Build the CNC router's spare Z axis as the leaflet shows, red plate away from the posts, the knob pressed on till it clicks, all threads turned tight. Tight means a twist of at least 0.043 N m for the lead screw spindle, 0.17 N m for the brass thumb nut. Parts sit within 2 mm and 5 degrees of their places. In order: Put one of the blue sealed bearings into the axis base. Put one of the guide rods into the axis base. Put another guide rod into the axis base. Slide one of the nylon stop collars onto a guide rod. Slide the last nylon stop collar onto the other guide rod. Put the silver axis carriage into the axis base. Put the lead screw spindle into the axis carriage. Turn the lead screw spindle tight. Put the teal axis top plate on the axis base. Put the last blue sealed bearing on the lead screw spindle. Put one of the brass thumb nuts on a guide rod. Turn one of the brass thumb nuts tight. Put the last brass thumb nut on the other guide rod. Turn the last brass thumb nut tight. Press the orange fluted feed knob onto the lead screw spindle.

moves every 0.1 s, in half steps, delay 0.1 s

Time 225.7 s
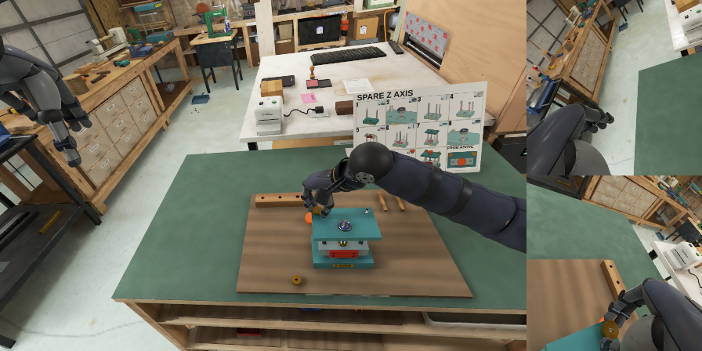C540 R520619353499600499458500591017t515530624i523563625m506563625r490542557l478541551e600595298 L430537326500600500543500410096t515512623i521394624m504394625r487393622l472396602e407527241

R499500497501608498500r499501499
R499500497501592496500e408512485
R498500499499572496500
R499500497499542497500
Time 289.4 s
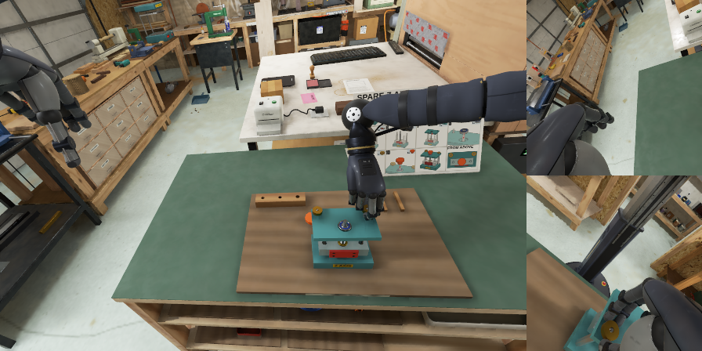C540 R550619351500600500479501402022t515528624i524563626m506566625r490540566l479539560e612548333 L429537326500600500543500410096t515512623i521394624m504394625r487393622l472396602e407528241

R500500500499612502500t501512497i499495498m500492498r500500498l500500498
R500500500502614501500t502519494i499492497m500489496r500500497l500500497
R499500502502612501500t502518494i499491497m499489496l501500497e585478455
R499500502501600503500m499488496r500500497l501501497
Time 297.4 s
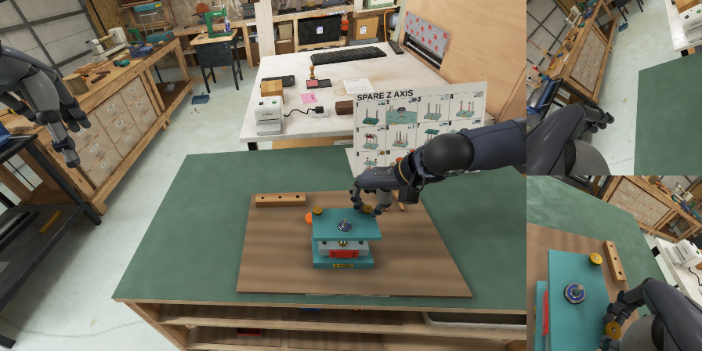C540 R549619350500600500432500574012t521534623i524558624m506565626r490542556l478542551e642547315 L429537326500600500543500410096t515512623i521394624m504394625r487393622l472396602e407528241

Rt499514496m500485494
hold
R509498505t499509497i499496498m500490496
R509498505t500503499i500499500m500498499
Rt501499500i500501500m499501500
Rt501498500i500502500m499502500
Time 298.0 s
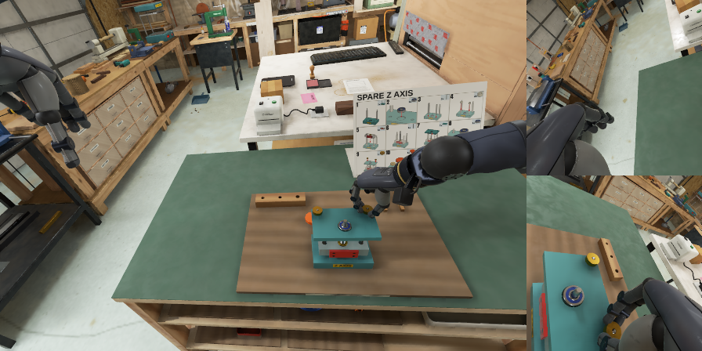C540 R549619350500600500433500574015t520533623i524559625m506566626r490543556l478542551e642547315 L429537326500600500543500410096t515512623i521394624m504394625r487393622l472396602e407528241

Rt500497500i500503500m500503500
R505498504t499494500i500506500m500504500r500499501l500500501
Rt496490500i500510499m500505499r500499504l501498503
Ri499510499m500504499l500499503
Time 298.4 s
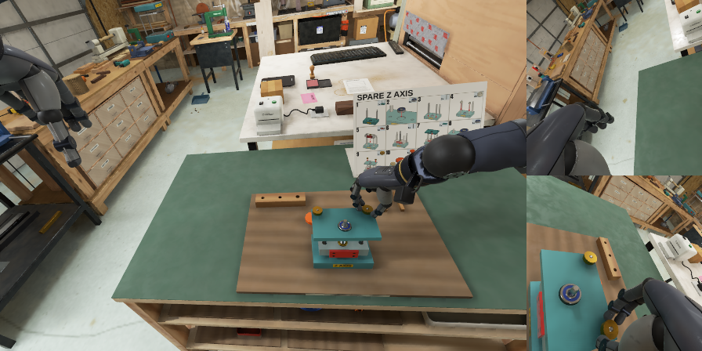C540 R550619351500600501434500575027t520527624i525567625m506570626r490542557l478541552e642547315 L430537327500600500543500410096t515512623i521394624m504394625r487393622l472396602e407528241

Rt496495501i499506500r500499507l501498505
R498496499t497499501i499500501m501500500r500499505l500499503
R498486499r500499505l500500503
R496476501500496500500r500500502l500500502
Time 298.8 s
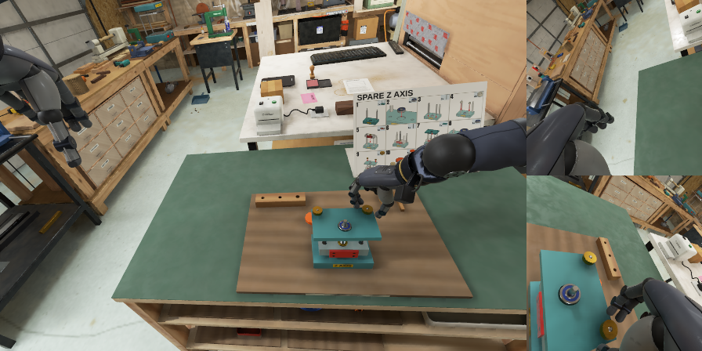C540 R550618350500600501433500575035t515522624i524572625m506572625r490540564l478540557e642546315 L429537326500600500543500410096t515512623i521394624m504394625r487393622l472396602e407528241

R489472501500486500500r500500502
R480470502498476499500
R467474503498462499500l501500501e485484520
R454478505499450502500e476484528
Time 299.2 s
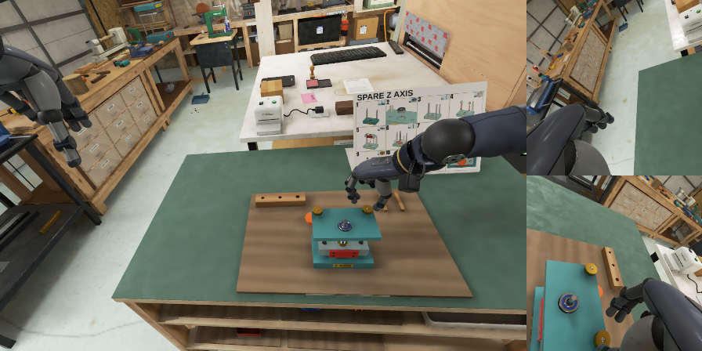C540 R546612351501600500421501562034t515522625i523571626m507572625r490540566l478540559e641544317 L430537326500600500543500410096t515512623i521394624m504394625r487393622l472396602e407528241

R447484507499444502500e466492533
R444488508500442500500
R440494507500440500500
R440498507499440502500
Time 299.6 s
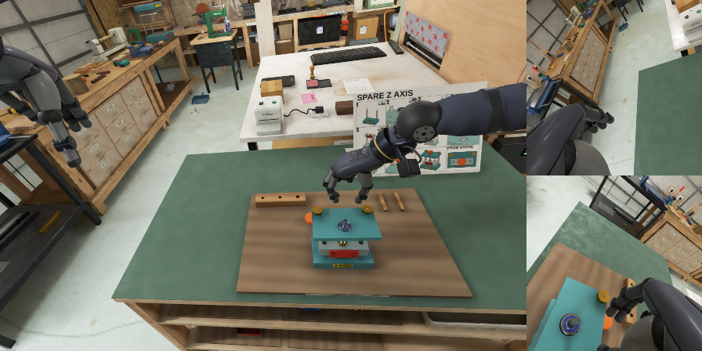C540 R534609352501600500403501523034t515522625i523571626m507572625r490540566l479540559e631543325 L429537326500600500543500410096t515512623i521394624m504394625r487393622l472396602e407528241

R443504506499440502500
R449510506500442500500
R461520503500446500500
R472528501499456502500
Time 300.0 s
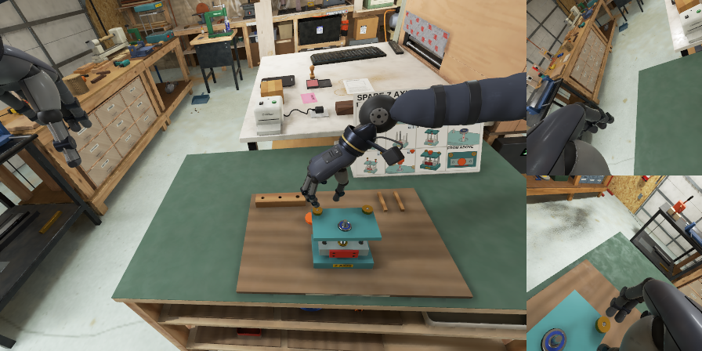C540 R523612354500600499402500481034t515522625i523571626m507572625r490540566l479540559e617548331 L429537326500600500543500410096t515512623i521394624m504394625r487393622l472396602e407527241

R485534501501472503500
R494532500502484501500
R498526499
R500516500
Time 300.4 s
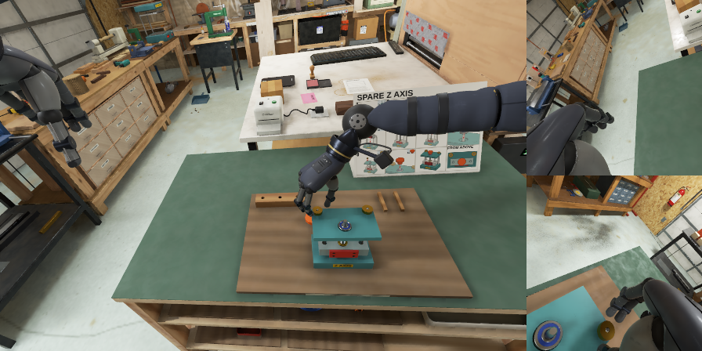C540 R520618354500600500406500466034t515522625i523571626m507572625r490540566l479540559e611552332 L429537326500600500543500410096t515512623i521394624m504394625r487393622l472396602e407527241

R500508500
R500502500500500500500
hold
hold
R499500497t500505500i500495500m500495500
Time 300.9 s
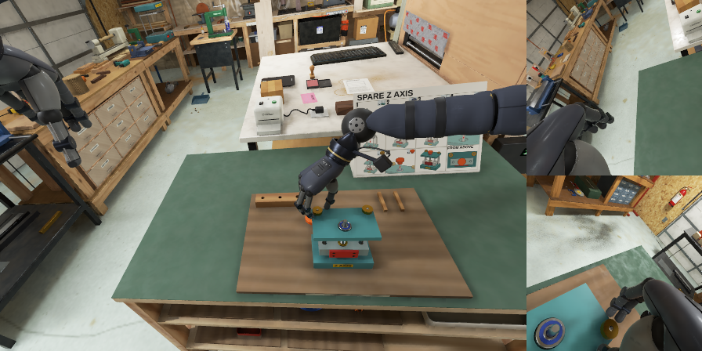C540 R520619354500600500406500466034t515522625i523571626m507572625r490540566l479540559e611553332 L429537326500600500543500410096t515512623i521394624m504394625r487393622l472396602e407527241

R499500496
Rt500505500i500494500m500495500
Rt500505500i500494500m500495500
Rt500505500i500494500m500495500
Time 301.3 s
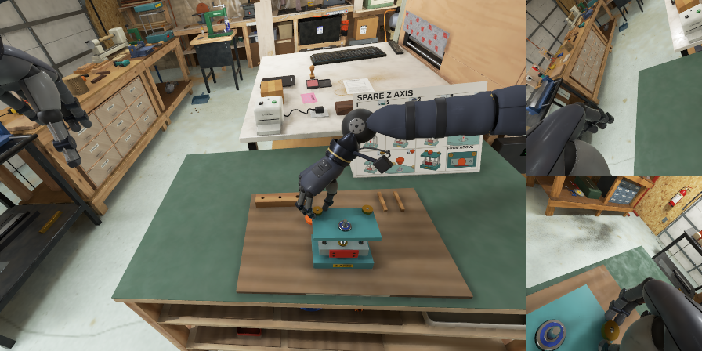C540 R520619353500600500406500466022t515528625i523564626m507566625r490540566l479540559e611553332 L429537326500600500543500410096t515512623i521394624m504394625r487393622l472396602e407528241

R500500500501504498500t500505500i500494500m500495500
R500500500501518498500t500503499i500497499m500498499
R502500501500534500500t501511497i499495498m499496498r500500498l500500499
R502500501502552501500t502519493i498492496m499492496r500500497l500500497
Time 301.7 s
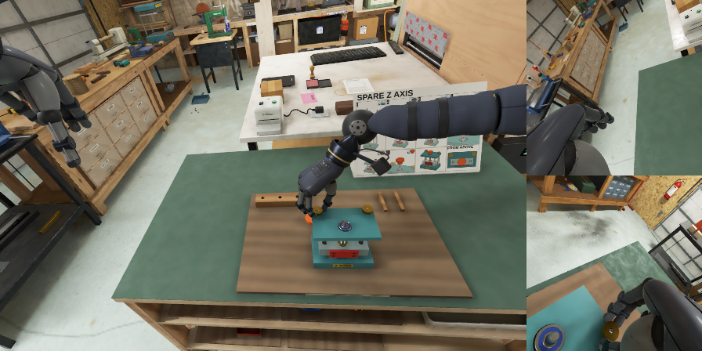C540 R520619353501600500402500479019t515529625i524562626m506564625r490540566l479540559e613552331 L429537326500600500543500410096t515512623i521394624m504394625r487393622l472396602e407528241

R502500501502566501500t502517494i498492497
R500498500500572500500t503513496i499494498m500493497r500500497l501500498e528518480
R499498502500574500500t504514496i499493498m500490496r500500497l501501498e521550469
R501498504501568503500t506516495i498492498m500489496l501501498e512552470
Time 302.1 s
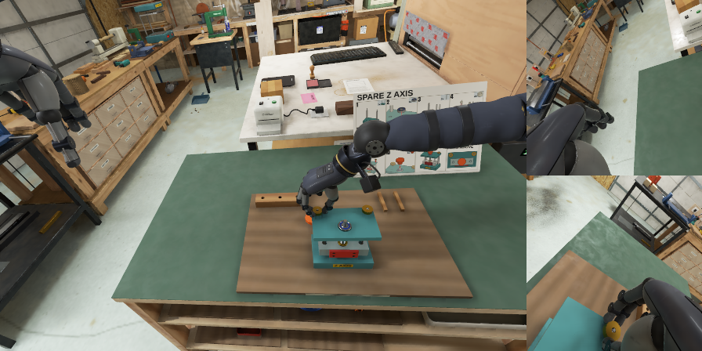C540 R520619353501600499404501529016t512532624i524561625m506565625r490540562l479540556e619556327 L429537326500600500543500410096t515512623i521394624m504394625r487393622l472396602e407527241

R501498504501556503500t507517494m499488495r500500497l500500498
R501498504502534501500t508518494l500500498
R501498504501514498500t509518494i498492497r500501497l500500498
R502498505
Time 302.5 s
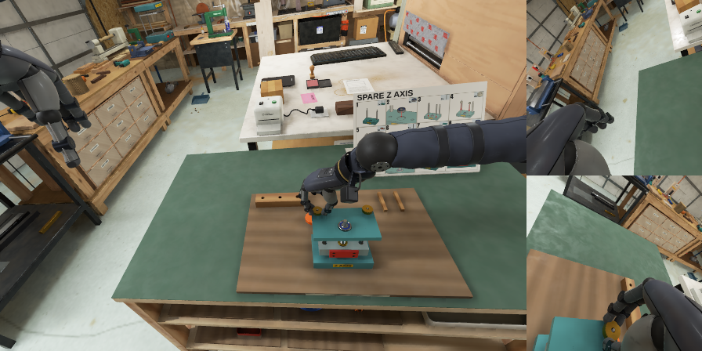C540 R520619353500600500415500553016t514532624i524560625m506565625r490540559l479540553e619561325 L429537326500600500543500410096t515512623i521394624m504394625r487393622l472396602e407527241

Rr500501498l500501498
Rt503514496i499494498m500490496
Rt501506498i499498499m500496498l501500500
Rt499500500i500501500m500501500r500500501l500499501
Rt499498500i500502500m500502500
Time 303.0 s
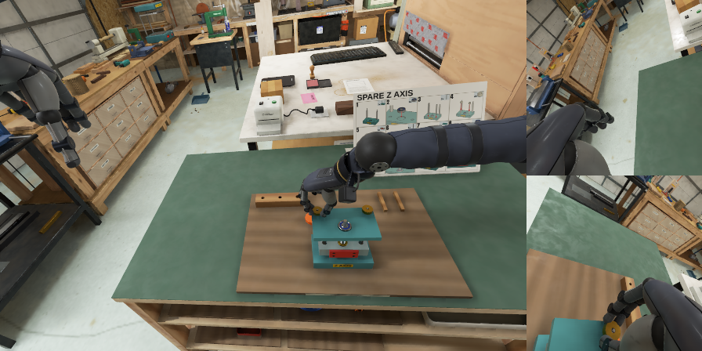C540 R520619353500600500416500554017t516531624i524561625m506566625r490541557l479541552e619561325 L429537326500600500543500410096t515512623i521394624m504394625r487393622l472396602e407527241

R502498505t500497500i500503500m500503500
Rt500496500i499503500m500504500
Rt500494500i499507500m500504500r500500502l500500502
Ri499508500m500502500r500498503
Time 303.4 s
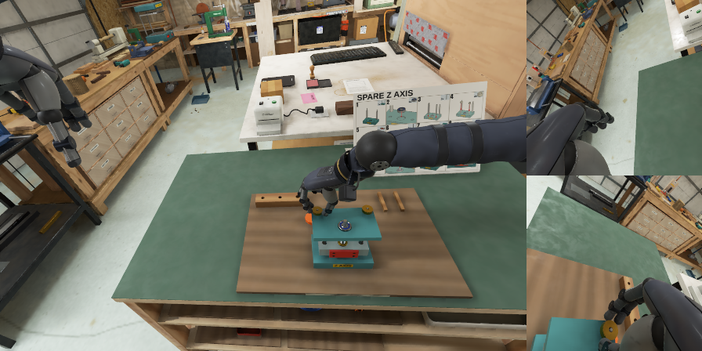C540 R520619354500600500416500554026t516527624i523566625m506570625r490541559l478540553e619561325 L430537327500600500543500410096t515512623i521394624m504394625r487393622l472396602e407528241

R501498498t499497501i500505500r500498504l501499505
R499486502t499490501i500510500m500508500r500498503
R499470508t499483500i500516500m500516500r500500502l501499504
R499472534500494500500t500481500i500517500m500518500r500500502l500500502
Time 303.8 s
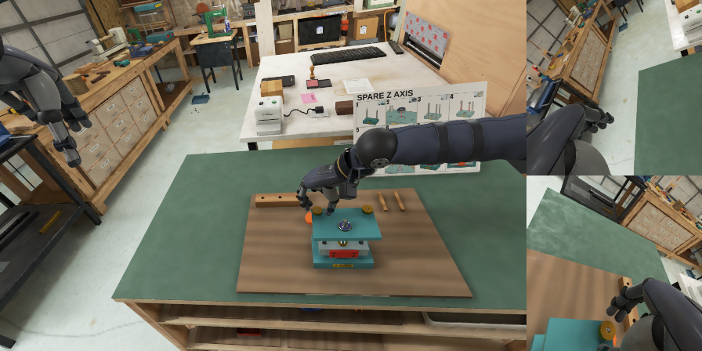C540 R520616354500600500416500554048t515516625i523579625m506578626r491539563l479539558e619559325 L429537326500600500543500410096t515512623i521394624m504394625r487393622l472396602e407528241

R500488561500490500500l500500502
R499520571500486500500t500494500r500500502
R499552565500484500500r500501501
R500578549500484500500
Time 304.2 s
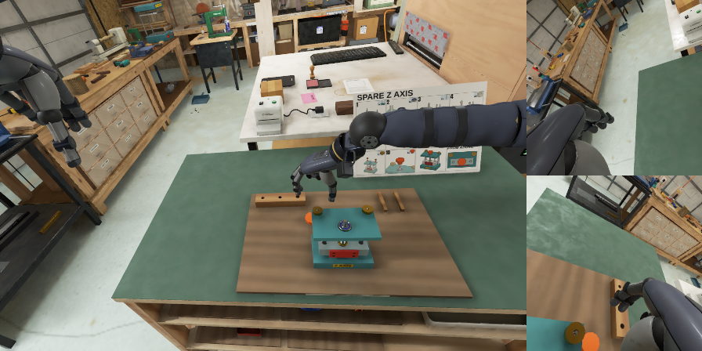C540 R520619368501600500411501545071t515503625i523590625m506590625r491539565l479539560e615558328 L429537326500600500543500410096t515512623i521394624m504394625r487393622l472396602e407528241

R500590532500484500500r499501501
R500586519502486501500
R501572515502490501500
R501554509
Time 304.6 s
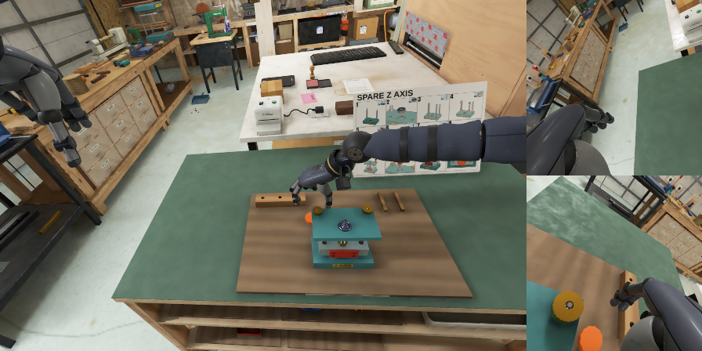C540 R520637373501600500407501536072t515503625i523590625m506590625r490540566l479539560e607565327 L429537326500600500543500410096t515512623i521394624m504394625r487393622l472396602e407527241

R501538504
R500520500
hold
hold
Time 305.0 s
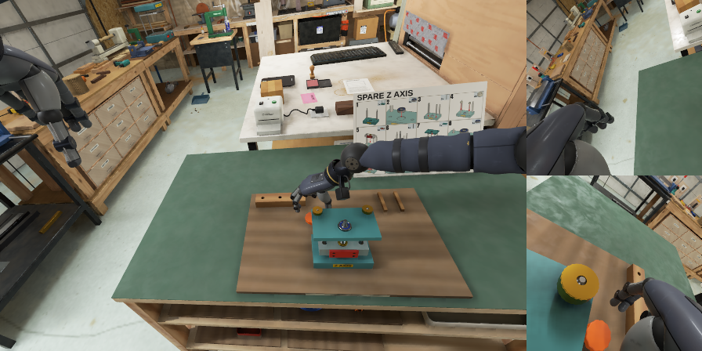C540 R520642374500600500407500536072t515503625i523590625m506590625r490540566l479539560e605567326 L429537326500600500543500410096t515512623i521394624m504394625r487393622l472396602e407528241

hold
R500500500
R500506500499498502500t500504500i500495500m500495500
R500520500
R502530501t500504500i500495500m500495500
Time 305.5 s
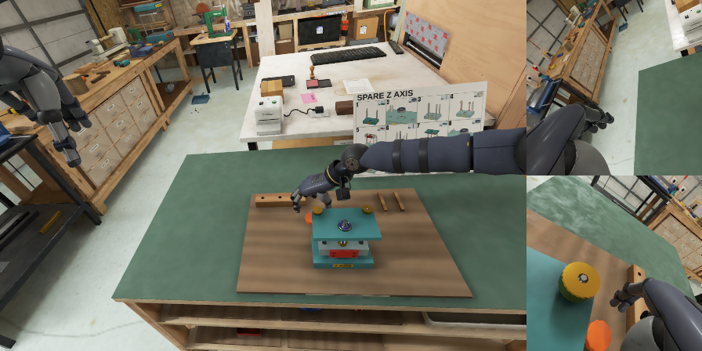C540 R520644374500600500406500535065t515506625i523586625m506587625r490540566l479539560e605568326 L429537326500600500543500410096t515512623i521394624m504394625r487393622l472396602e407528241

R500532500t500504500i500495500m500495500
R500530500t500504500i500495500m500495500
R500524500t500504500i500495500m500495500
R500516500t500504500i500495500m500495500
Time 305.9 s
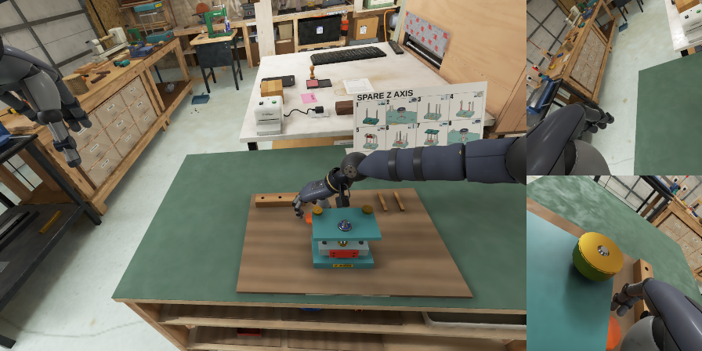C540 R520651374500600500406500535055t515510625i523580625m506581626r490540566l479539560e602571325 L429537326500600500543500410096t515512623i521394624m504394625r487393622l472396602e407528241

Rt500504500i500495500m500495500
Rt500504500i500495500m500495500
Rt500504500i500495500m500495500
Rt500504500i500495500m500495500
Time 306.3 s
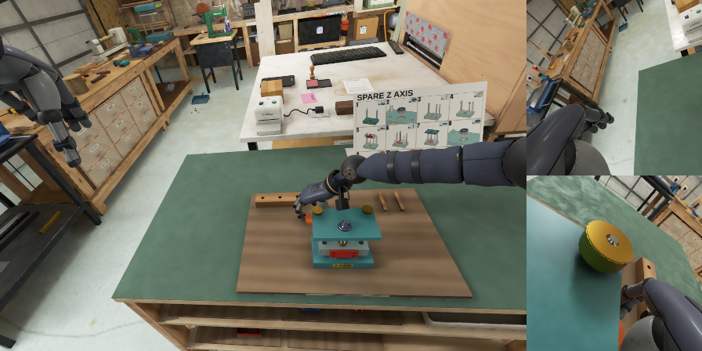C540 R520652374500600500406500535044t515515625i523574625m506575626r490540566l479539560e602572325 L429537326500600500543500410096t515512623i521394624m504394625r487393622l472396602e407528241

Rt500504500i500495500m500494500
Rt500505500i500495500m500494500
Rt500500499i500498500m500499500
Rt501509498i500497499m500497498r500500499l500500499
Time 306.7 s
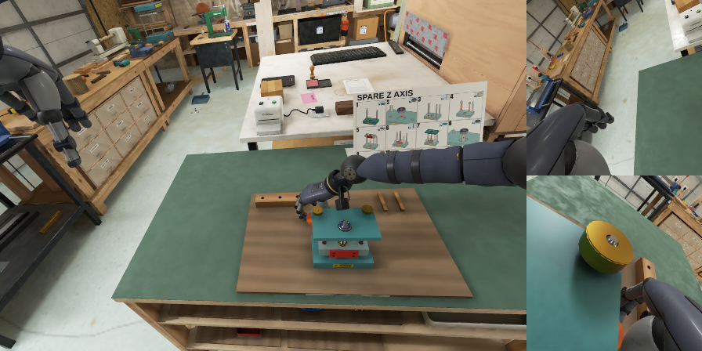C540 R520652374500600500406500535039t515516625i523570626m506570626r490540566l479539560e602572325 L429537326500600500543500410096t515512623i521394624m504394625r487393622l472396602e407528241

Rt501519496i499493498m500492497r500500497l500500497
Rt502528494i499488497m499488496l501500497
Rt502526494m499488496r500500497
Rt502526494i499486497m499486496r500500497l501501497
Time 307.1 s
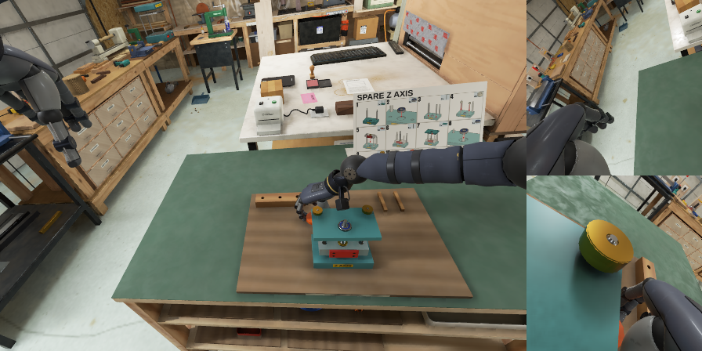C540 R520652374500600500406500535036t515519624i524570625m506570625r490540563l479539557e602572325 L429537326500600500543500410096t515512623i521394624m504394625r487393622l472396602e407528241

R501494498m500486495
R501482498r500500497e510486508
R501466496r500501497l500500498
R503446491
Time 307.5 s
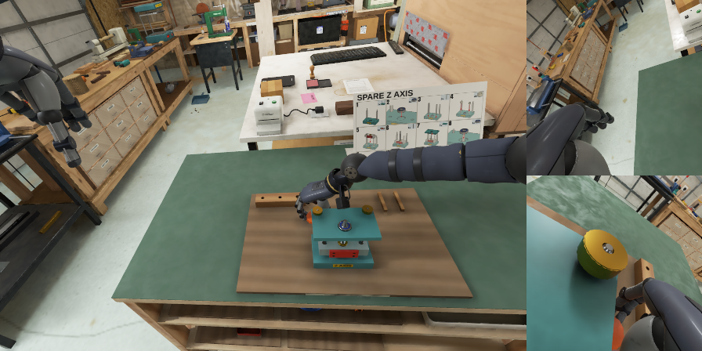C540 R520648374500600500406500535035t515519624i524569626m506569625r490540559l479540554e604569326 L429537326500600500543500410096t515512623i521394624m504394625r487393622l472396602e407528241

R506430483r500501498l500500498
R509410480
R510396476
R511392474r500501499l500501499
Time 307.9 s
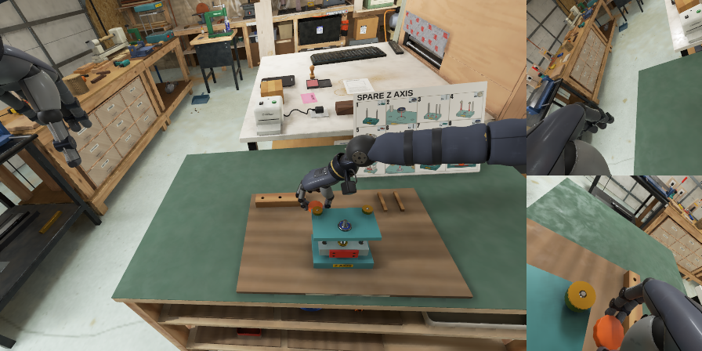C540 R522630370500600500406500535035t515519624i524569626m506569625r490541558l479540552e614562327 L429537326500600500543500410096t515512623i521394624m504394625r487393622l472396602e407528241

R513392468
R519398456e547454497
R526418441i498487496r500501499l500501499e552456490
R533454423
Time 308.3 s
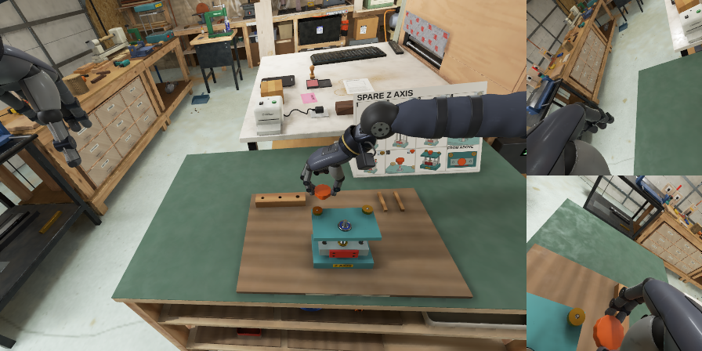C540 R526608360499600501406499535035t515519624i524569625m506569625r490542557l478541551e624552326 L429537327500600500543500410096t515512623i521394624m504394625r487393622l472396602e407527241

R536484413
R531498422
R525502441
R515510463
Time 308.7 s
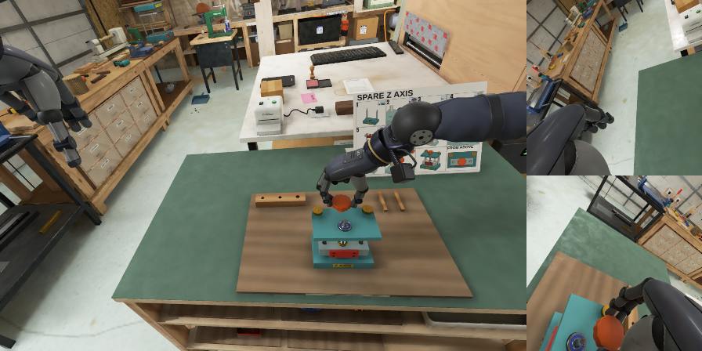C540 R533606344500600500406499535035t515519624i524569625m506569625r490542556l478542551e634550321 L430537326500600500543500410096t515512623i521394624m504394625r487393622l472396602e407527241

R507514481
hold
R501502498
hold
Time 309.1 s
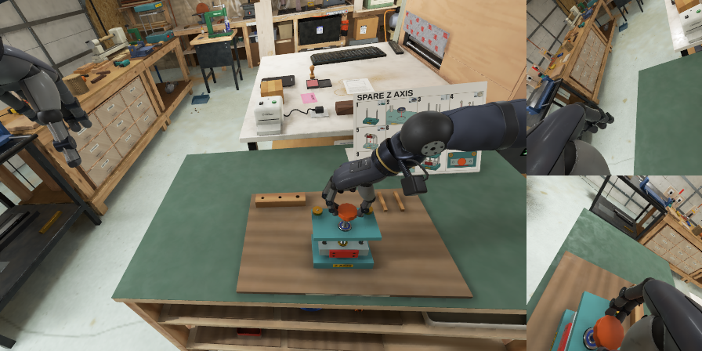C540 R534608342500600500406500535035t515519624i524569625m506569625r490542556l478542551e635550320 L429537326500600500543500410096t515512623i521394624m504394625r487393622l472396602e407527241

hold
R500502500
R497506501
R497510501
R499512502
R500510500
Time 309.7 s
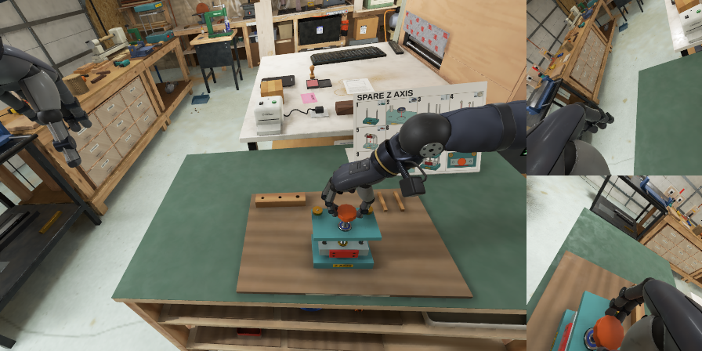C540 R534610342500600500406500535035t515519624i524569625m506569625r490542556l478542551e634551320 L429537326500600500543500410096t515512623i521394624m504394625r487393622l472396602e407527241

R500506500
R500504500
R500506500
R500506500
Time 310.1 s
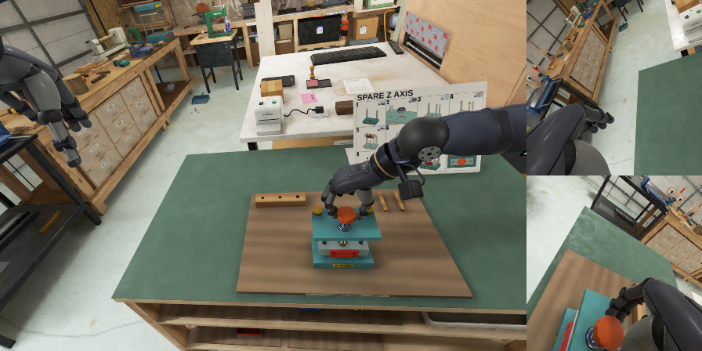C540 R534611342500600500406500535035t515519624i524569625m506569625r490542556l478542551e634551319 L429537326500600500543500410096t515512623i521394624m504394625r487393622l472396602e407527241

R500508500
R501510498
R501512498
R500510500
